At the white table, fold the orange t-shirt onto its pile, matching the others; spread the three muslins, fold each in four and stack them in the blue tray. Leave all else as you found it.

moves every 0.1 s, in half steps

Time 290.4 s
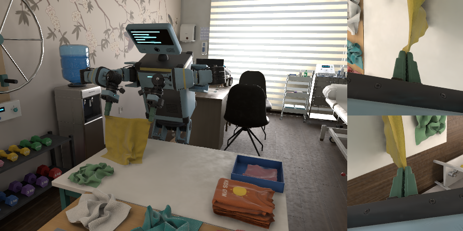C517 R405604580485590459469457415002e358558654 L471604556484590460531543585002e556544582

R515550558504502499500e485516520 L526550555
R517552558 L526550555
R517550558 L526552555503500497500
R517552560504502501500 L528552553
R515552558 L526552553503498497500
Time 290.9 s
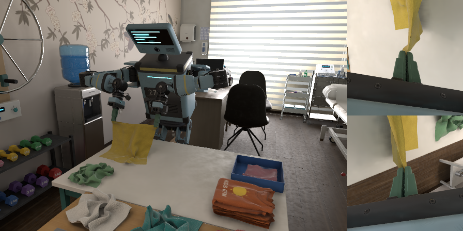C517 R411617595486591461468459415002e355564659 L477617571485591462532541585002e559549582

R515552558504500501500 L526552553
R515552558 L526552553
R516552556504502499500 L525550551503498497500
R516552554e498524507 L525550551e496522499
R513550552504502501500 L525552549503500497500
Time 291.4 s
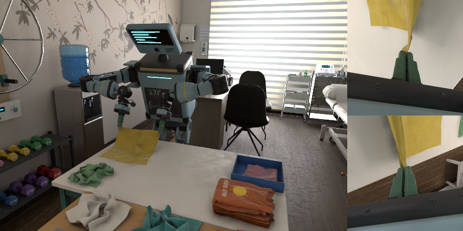C517 R416630609487592463468461414002e354571662 L482630585485592464532539586002e560556581

R513548552506502500500 L522550548503500497500
R513546550 L522546548503498495500
R512546548504500501500 L522546546503498495500
R512546547506500500500 L521544542503500497500
R511544543 L520544538503500497500
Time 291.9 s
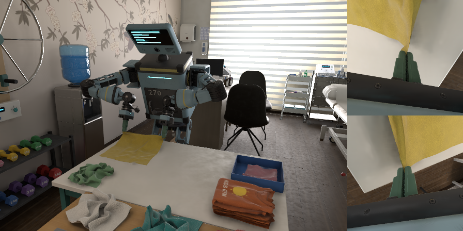C517 R420642622488593466468464412002e355579663 L486642597487593467532536587002e558565581

R509542537504502499500 L519542534503498497500
R508540533506502499500 L516540531503498497500
R506540532 L515540527505500497500e494522501
R505538528506502500500 L514538523505500497500
R504536524508502498500 L514534521505498497500
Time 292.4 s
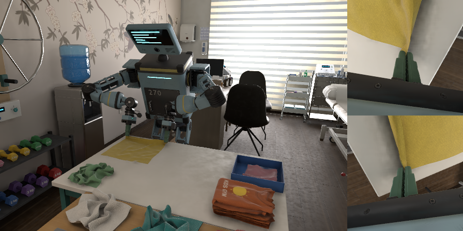C517 R423652629489595470467468411002e356586665 L489652605488595470533532589002e556573581

R503530520506500499500e503510503 L513530517505498497500
R501518514504500501500 L509520510
hold
hold
hold
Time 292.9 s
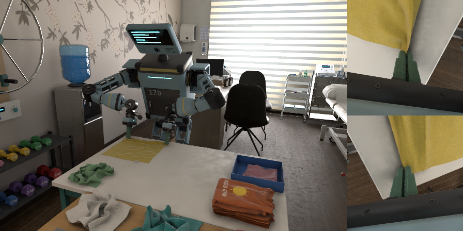C517 R424656631490595472467470411002e357588665 L490655606489595472533530590002e556576582

hold
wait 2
R498500509500502502520 L505498505500500498520
R499496513 L508496508
R501496510502500500500 L504496507
L501498504
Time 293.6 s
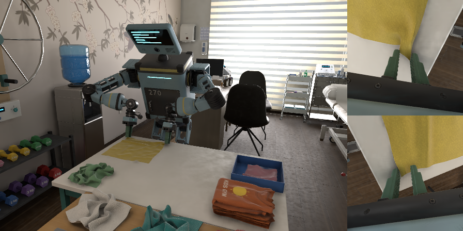C517 R424655632489595472466470411022e357588665 L491655607490595472533530589022e556576582

L500500502
hold
hold
hold
R503500505502500500500 L501500506504500499500
R505500511506500499500 L505500511506500499500
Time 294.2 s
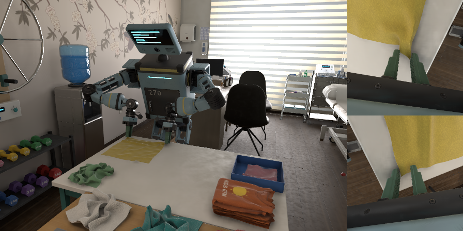C517 R424655633490596474466472410022e357588665 L491655609490596474533528590022e556576582

R506500515507500496500 L506500515507500496500
R506500517507500496500 L506500517507500496500
R506500515509500496500 L506500515510500498500
R505498513510500498500 L505498513512500497500
R503484512512500497500 L504484509511500495500
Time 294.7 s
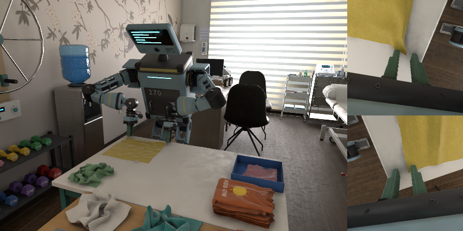C517 R426654637493598482465480408022e356588665 L493654613493598482534519592022e557575582

R502468508513500495500 L502468508513500495500
R500454500511500495500 L500454502513500495500
R496444493512500497500 L498444492511500495500e507452496
R487436474510498498500 L491436473507500496500e510444498
R479434458507498496500 L484434454508500498500e513446501
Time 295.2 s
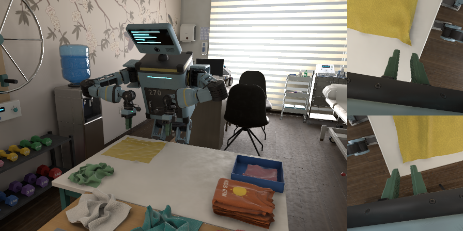C517 R424640634496600492465491407022e355579664 L492639609497600491534509593022e559564581

R476440446507500496500 L480440443508500498500
R475450440508500498500 L479448439505500497500
R474458437506500499500e501464487 L478458436505500497500
R472470437504500499500 L478472436506500499500
R471478435504500499500 L477478434504500499500
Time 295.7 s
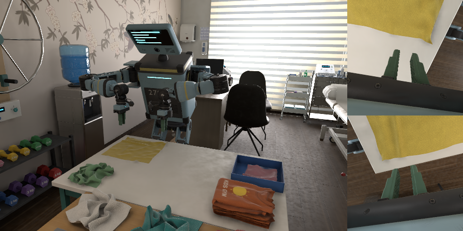C517 R417628617499600497465497406022e354569661 L486628592499600498534503594022e561556581

R474484437504500499500 L477484434504500499500
R475490442504500499500 L479490439504500499500
R479494450 L481494449e479494497
R488496470 L488496470
R496498491500500500500
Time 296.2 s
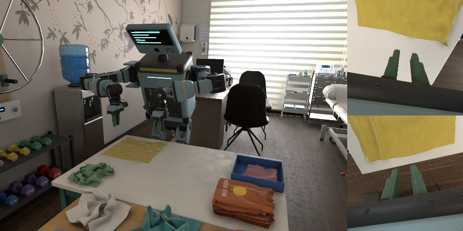C517 R412626605500600500465500406022e357568657 L481626579500600500535500594022e557554581

R500500500
hold
R499502496500500500508 L500500498500500500508
R496506483 L492506485
R492510467 L484512471
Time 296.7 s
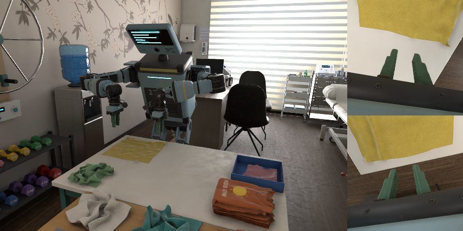C517 R411627602500600500465500406030e357568656 L480627577500600500535500594030e556555581

R486518454 L478520460
R485524448 L476524453
R484530444e521508476 L473528449500500498500
R483532440e523508476 L472532447
R481536441498500499500e527514475 L474538447500500500500
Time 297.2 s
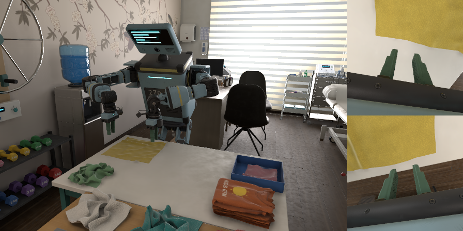C517 R406634587500600500465500406030e363571650 L473634564501600500535500594030e547560579

R481544443e527520475 L477544448
R482546447 L479544450
R484546452 L482546455
R485542456 L483542459
R487546464 L485546467
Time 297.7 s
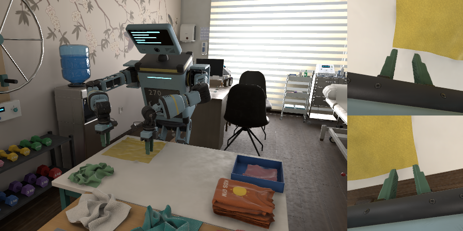C517 R402647574500600500465500406030e371577643 L468647551501600501535499594030e537568580

R491542471 L489542474
R493536479 L493532479e475516506
R497520488 L497518488e484504504
hold
hold
